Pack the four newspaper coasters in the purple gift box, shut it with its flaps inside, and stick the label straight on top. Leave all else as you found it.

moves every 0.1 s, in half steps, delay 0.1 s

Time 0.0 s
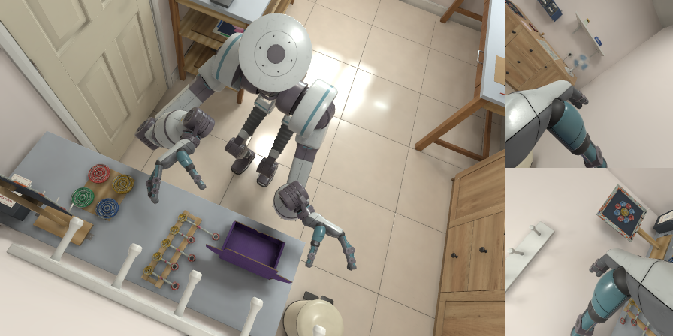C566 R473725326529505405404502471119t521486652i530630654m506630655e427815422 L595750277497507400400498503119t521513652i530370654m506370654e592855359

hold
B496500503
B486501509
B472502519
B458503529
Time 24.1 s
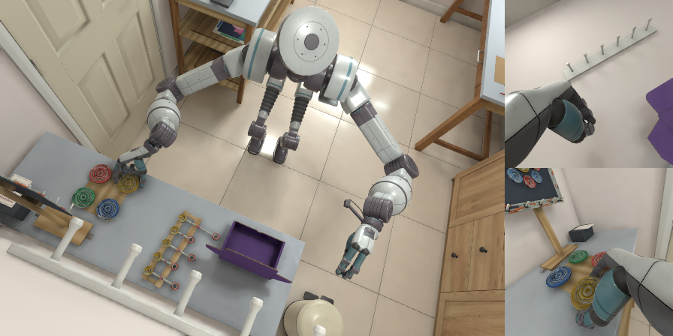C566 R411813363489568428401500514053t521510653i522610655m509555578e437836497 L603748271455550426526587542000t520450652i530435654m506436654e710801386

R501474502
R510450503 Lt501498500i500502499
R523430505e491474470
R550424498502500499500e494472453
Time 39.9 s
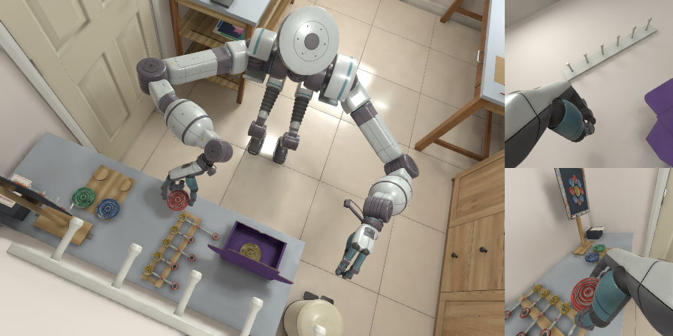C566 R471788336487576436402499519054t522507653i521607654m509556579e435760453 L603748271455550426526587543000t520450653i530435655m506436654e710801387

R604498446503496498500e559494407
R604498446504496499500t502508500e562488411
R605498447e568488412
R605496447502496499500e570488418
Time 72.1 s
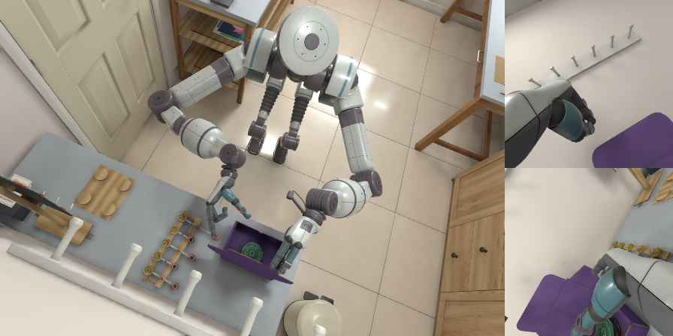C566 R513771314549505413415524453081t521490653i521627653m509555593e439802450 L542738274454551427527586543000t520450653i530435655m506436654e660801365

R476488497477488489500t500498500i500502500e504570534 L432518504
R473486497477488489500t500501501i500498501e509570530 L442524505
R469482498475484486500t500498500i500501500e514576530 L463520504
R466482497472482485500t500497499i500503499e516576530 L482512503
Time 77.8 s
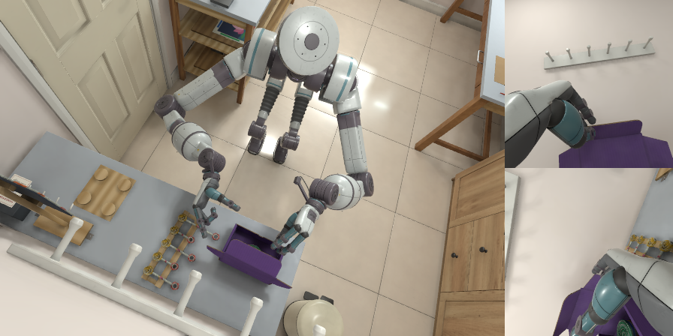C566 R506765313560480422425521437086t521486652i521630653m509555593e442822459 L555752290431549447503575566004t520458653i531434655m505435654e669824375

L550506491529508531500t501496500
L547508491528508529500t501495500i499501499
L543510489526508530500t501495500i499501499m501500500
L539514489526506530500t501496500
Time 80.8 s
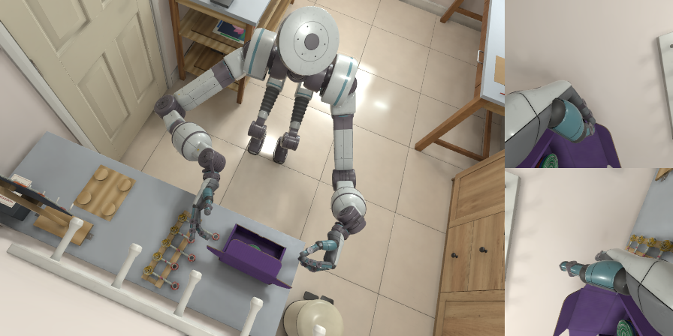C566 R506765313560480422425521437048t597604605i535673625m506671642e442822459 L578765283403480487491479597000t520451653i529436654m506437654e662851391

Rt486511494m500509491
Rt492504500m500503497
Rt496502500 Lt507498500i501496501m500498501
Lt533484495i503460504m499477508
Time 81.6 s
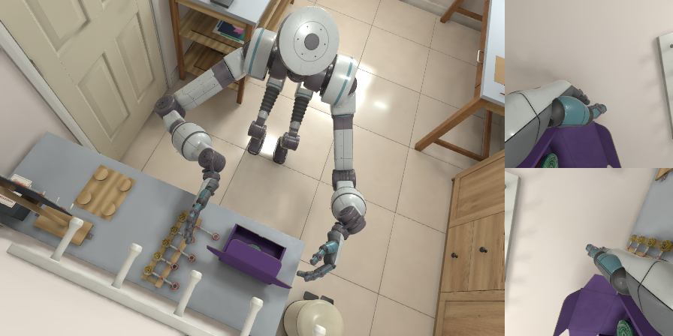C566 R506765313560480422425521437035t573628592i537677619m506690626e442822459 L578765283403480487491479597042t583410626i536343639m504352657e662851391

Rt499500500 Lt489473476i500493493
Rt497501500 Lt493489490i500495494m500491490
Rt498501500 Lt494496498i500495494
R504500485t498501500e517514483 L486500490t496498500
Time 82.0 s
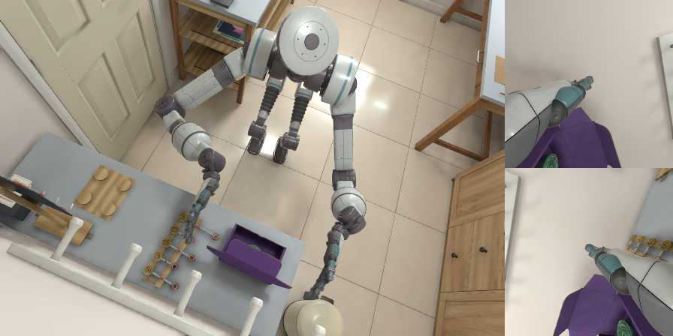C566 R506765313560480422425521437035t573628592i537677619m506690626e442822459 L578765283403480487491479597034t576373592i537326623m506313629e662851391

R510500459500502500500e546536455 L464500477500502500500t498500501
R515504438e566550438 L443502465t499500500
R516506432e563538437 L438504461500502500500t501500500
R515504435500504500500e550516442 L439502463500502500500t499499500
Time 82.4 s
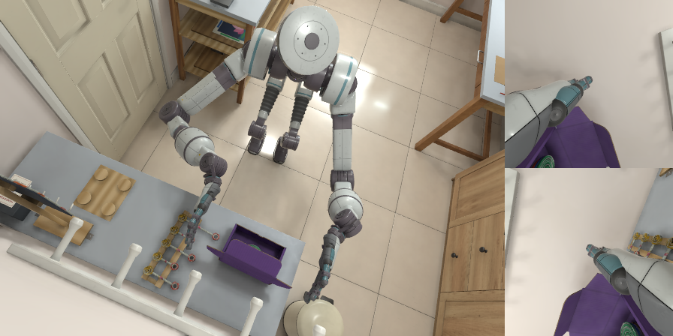C566 R508765305559481422425521438035t572628592i537677619m506690626e452829449 L571765278403480489493479598036t574373592i537323620m506311625e655848387

R516498437e542500445 L440498464
R517500434500504500500e540496447 L442498463500502500500
R517502434e542494448 L439500463
R511502450e531496461 L455502471
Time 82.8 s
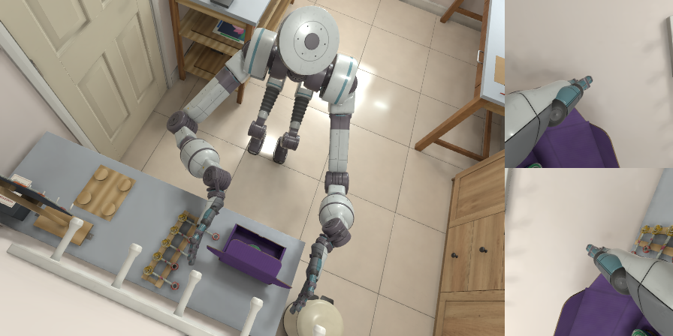C566 R512765290558481421423520439035t572628592i537677619m506690626e460828439 L557765269402480491495480598036t575373592i537323620m506311625e646843382

R505498477e518498480
Re504500495
R500498503500502500500
L500500500
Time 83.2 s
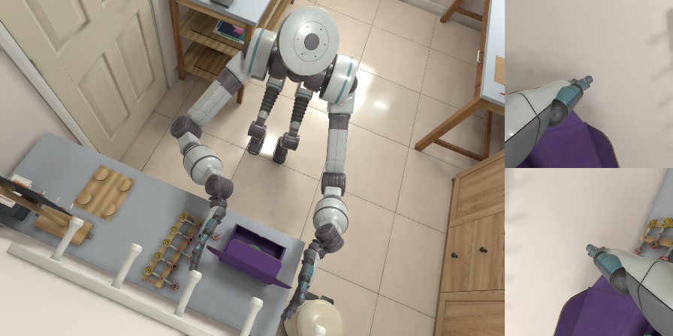C566 R512765287558480421423520439035t572628592i537677619m506690626e463828436 L554765268403480491495480598036t575373592i537323620m506311625e644842382

hold
hold
hold
R503500500 L498500501
R506500498 L494500502
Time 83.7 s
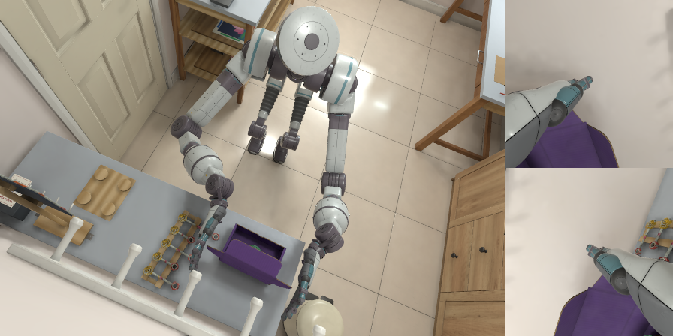C566 R512765287557481420423521440035t572628592i537677619m506690626e463828436 L554765268403480490495480598036t575373592i537323620m506311625e644842382

R509500496 L491500504
R508500494 L491500504
R509500496 L491500504
R509500496 L491500504
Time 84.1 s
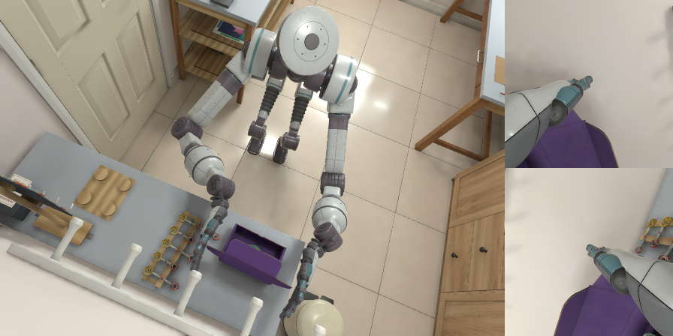C566 R514765286557481420423521440035t572628592i537677619m506690626e464829435 L553765268403480490495480598036t575373592i537323620m506311625e643842382

R509500496 L491500504
R509500496 L493500505
R508500497 L495500503
Lm500501502
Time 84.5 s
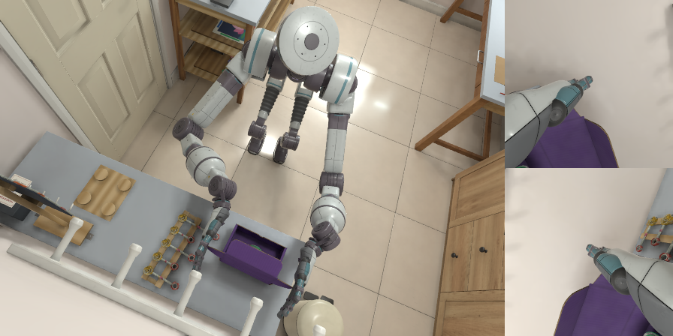C566 R515765285557481420423521440035t572628592i537677619m506690625e465829434 L551765269403480490495480598036t575373592i537323620m506310625e642843382

R498500501 L500500500
Lt499500500m501501502
Lt499500500
Rm500499501 Lt499499500
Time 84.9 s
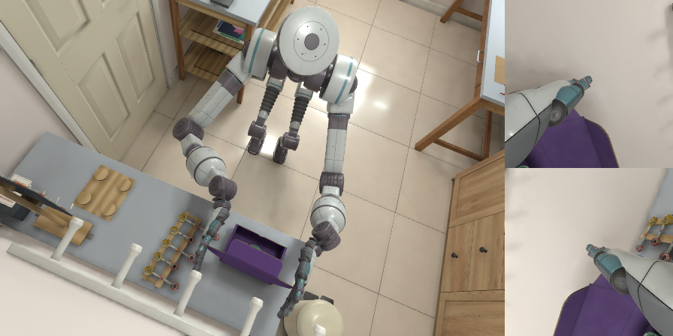C566 R515765285557481420423520440035t572628592i537677619m506690625e465829434 L551765269402480490495480598035t573373592i537323620m506311626e642843382

Lm500500499
Lm500499499
R503500500499500498500 L500500503t501500500m500500499
R508500504499502498500 L497502507t499500500m499500500
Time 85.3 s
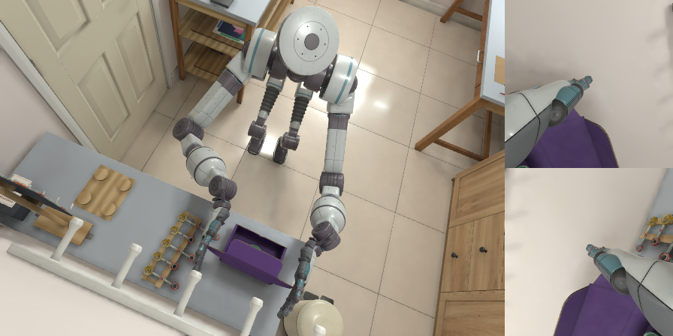C566 R515765286557481420423520440035t572628592i537677619m506689626e465829434 L551765269402480490495480598035t573372592i537323620m507310625e642843382

R511502509499502498500 L498506514
R515504511 L498506518501500502500t497499500
R519506513499502498500m500500501 L497506524501498502500t498499500
R525506514499506498500m500500501e533534494 L495506528503494500500m499501502
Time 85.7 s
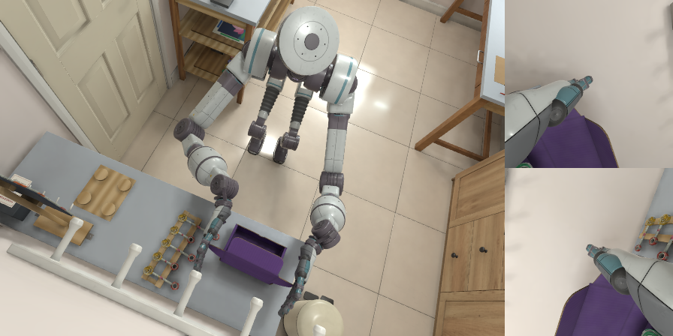C566 R517766288556480420422520441035t572628592i537677619m507690625e467832435 L552766272403480490494480598036t573372592i537323620m507309624e643845384

R533504516499510498500e557548487 L490506534501490502500t501500500m499502502
R542502514500514497500m499500500e572552481 L485504538502486503500t499500500
R544502510499516496500e571544476 L481504538502486503500m499501501e469532529
R545500507498516497500e564532476 L477502536502486503500t498499500m499501501e482524520
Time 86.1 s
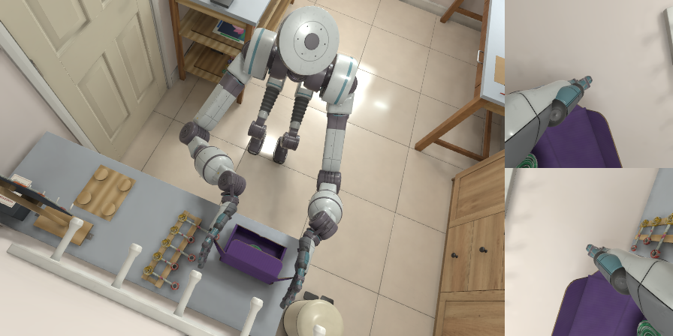C566 R522766291550481415417520447036t572628592i538678619m507691625e477840432 L551766278404481482485480597036t575373592i537323620m507311626e639851389

R546502502498516497500e560524474 L470502534502486503500t498499500e493518515
R547500496499516498500m499500500 L464500533501486502500e491512511
R545500490499512498500 L464500528500490503500t501500500e492506506
R544498486499510498500e542498473 L463500524500492503500t499500500e496500501
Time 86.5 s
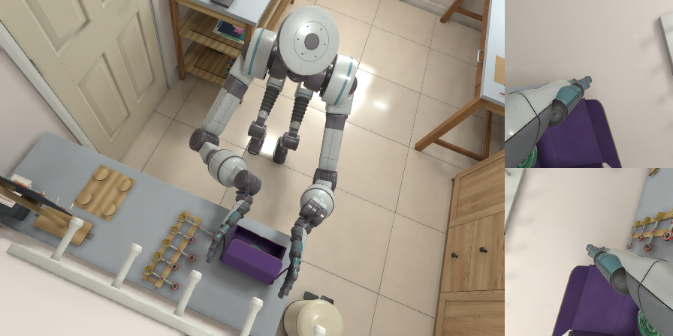C566 R530766291540480411412520456036t572628592i538678619m506691624e488843427 L546766284406481472476479595035t573372592i537323620m506311627e637853391

R533500488e524492478 L468500518e500498497
R519500492m500499500e509492489 Lt497499500e500496497
Re502496496 Lt498499500m500499500
R502500499m500497502
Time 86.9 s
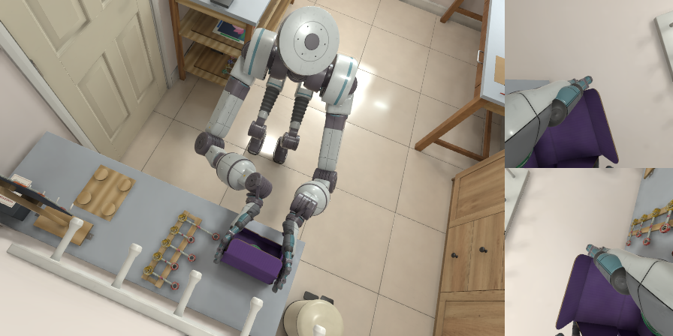C566 R535766290537480409411520459036t572628592i538677619m506691624e491842425 L541766287407480469473479594035t573372592i537323620m506311627e637853390

Rm500497503 Lt502500500
Rm500498502 Lt500500499m500503503
L498500501t499500500m500504504
R504500499m500499502 L495500503t501500500m500502502
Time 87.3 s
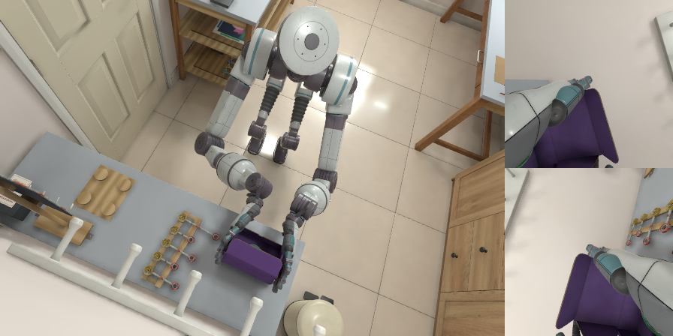C566 R535766290537480409411521459034t572628592i538677619m506688626e491842425 L541766287407480470474479594035t575373591i537323620m506312628e637853390

R513502498 L490502510t497498500m500499498
R522504504498500501500 L488504518498500501500t499499500m500498497
R524508517497500502500 L498508528496500501500t498499500m499499498
R524512530494498502500e502522516 L508514536494500502500m498501501
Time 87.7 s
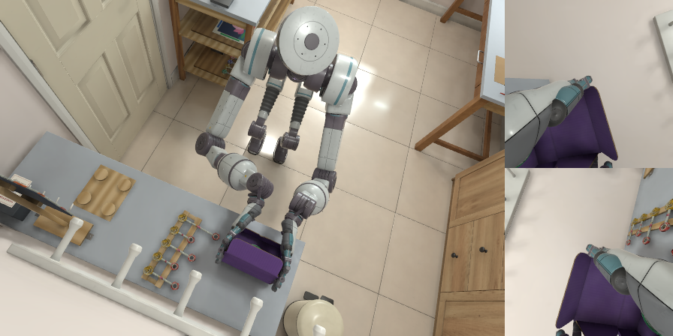C566 R537767290537480409411520459036t572628592i538677619m508691624e492843425 L540766289407480469473481594036t574372592i537323620m508308622e637855392

R523516533494496502500m498496505e496524522 L512518538497502502500m497501501
R522520534496494501500e500530527 L512522538498506504500m497501502
R520524535496492501500m496495506e514546534 L514524537498510504500
R520528538494488499500m495495506e516554540 L518528536495512503500t501501500m496502503
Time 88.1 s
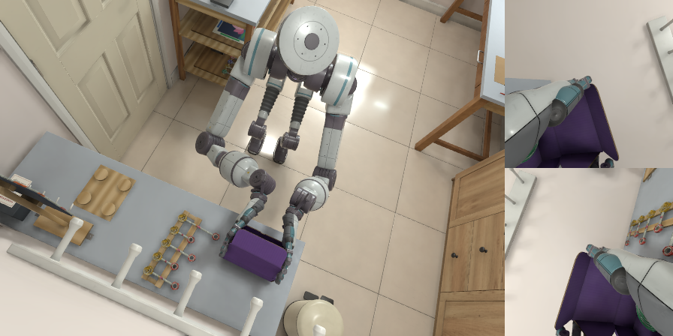C566 R541770298539478411411515457036t572628592i538677619m509691624e492849430 L544770297407478472475485596038t573372591i538322619m508306620e642860397

R518530539493486500500e508552546 L521528537495516503500m496505506
R515530541493484500500m494494507e507552551 L521532537495518503500t499500500m496506507
R513532540493482500500m494494507e505550555 L520534535496520505500m496506507
R512538538493482500500m493493507e493544556 L520538532496518505500m495506507
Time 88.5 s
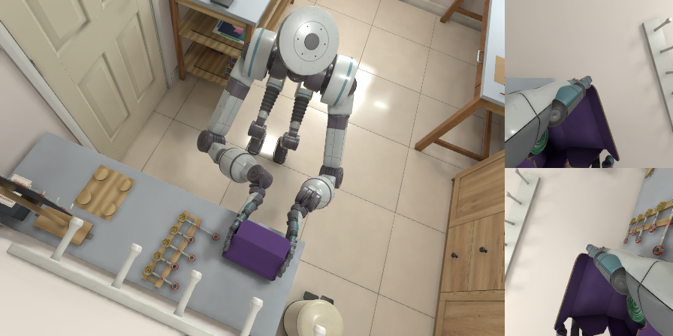C566 R543774306546476415414511450036t572628592i538677619m509691624e493858440 L548774304405476480482489598037t573372591i538322619m508307621e656863402

R510540535493482500500 L518540529495518506500
R505538531492486499500m492493507 L518536522494516502500t499499500m494506507e589484508
R494524526496490498500m492494507 L523516505498516494500t498499500e604448480
R488510531500492497500m493494507 L527496493503516483500t500500501m494506508e612414457
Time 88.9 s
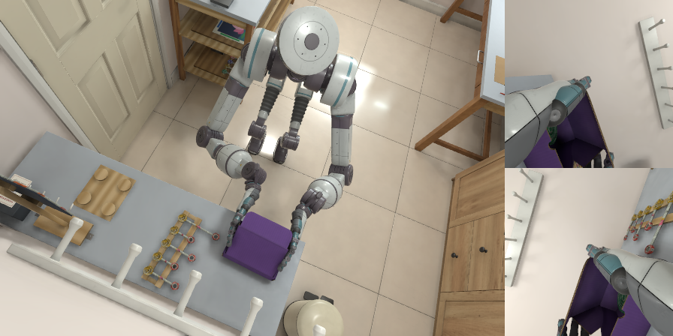C566 R544781313554473420418505443034t572628592i538677619m507688627e489864449 L553781309404475489490495599035t572372591i537323620m507309623e672861404

R489498547504488499500m494495505 L525478487504516478500m496506507
R497496561510482503500m497498502e422472539 L518470487503514476500t501500500
R507494569512480506500e406458537 L512466489500514476500m500503503
R510492569511478509500 L507464490500512476500m501501501
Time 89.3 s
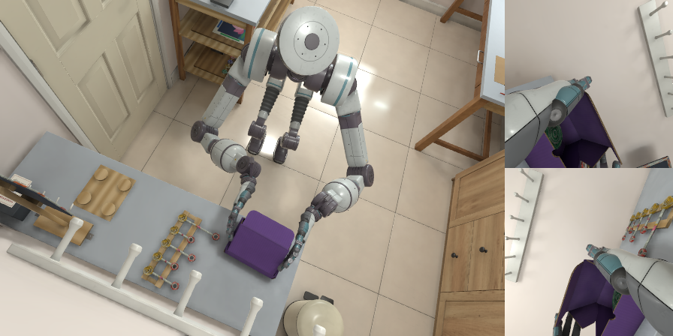C566 R543781323561477424423507436032t572628592i538677619m501684631e475859456 L557778307401489498499493600033t573372592i537323620m502315631e689841393

R513490570513478511500m502502498 L507462490500512476500t498499500m502500500
R512488568513478511500m503502498e410438532 L507464490501510474500t500501500m503496496
R513486562513478511500m504504496e417432528 L505462489500510473500t501500500m503495495
R514482554511478512500m503503496e422428521 L502464489499512471500
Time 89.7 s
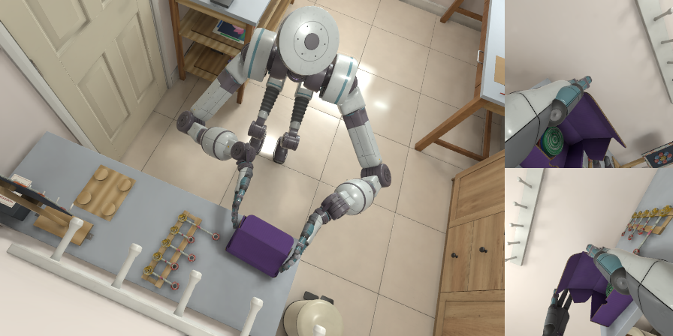C566 R546779339573488433433508426034t572628592i538677619m504687628e459849462 L559771305401508507506492599036t576374592i537323620m505312628e695823386

R515480546511478512500e432426514 L499464488499512471500t497499500
R515478538510480510500m501501499e439426507 L495468486498512470500t497499500
R515474528510480510500e447424501 L484472484498514467500m500500499
R515472521510482510500e455424495 L467480482500516466500
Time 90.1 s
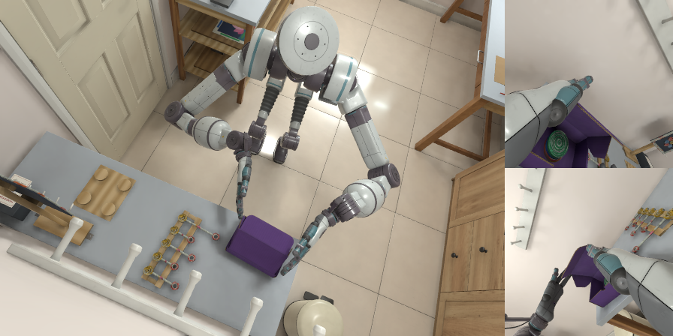C566 R550776347582498443444509418035t572628592i538677619m506690626e447835464 L558765302405528516514490599035t574373592i537323620m506311626e692809378

R516470516510482510500 L449494480499516464500t499500500
R515470511510482510500 L435508478499514464500t501500500
R517468507509482509500 L425518477499514461500t500499500
R518466504509484509500 L423520479499514461500
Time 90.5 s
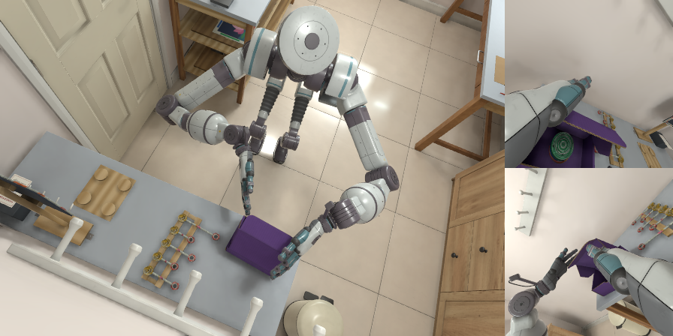C566 R553771350588506452452511413035t572628592i538677619m506690626e441822461 L548766299416547525521486597035t574372592i537323620m506311626e677797368

R518466504509484509500 L425520485498516462500t501500500
R518466504510484510500 L430518496499516464500t498499500
R518466504509484509500e487434478 L434516510499514464500e418436478
R517470503507486507500e490444480 L444514518498512467500t498499500
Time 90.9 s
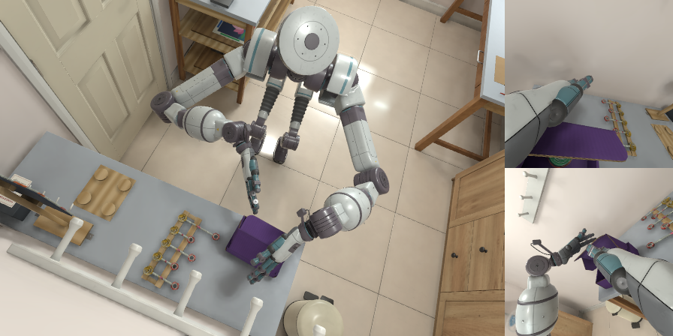C566 R557765352592514463461514409035t572628592i538677619m506690626e438810456 L534771297434566535528479594035t575373591i537323620m506311625e658785362

R508480501506490505500e495466486 L468508513498506480500t501500500
R504492499e498484494 L486504505499502491500t500501500
L499502498499500498500t498500500
R502500499
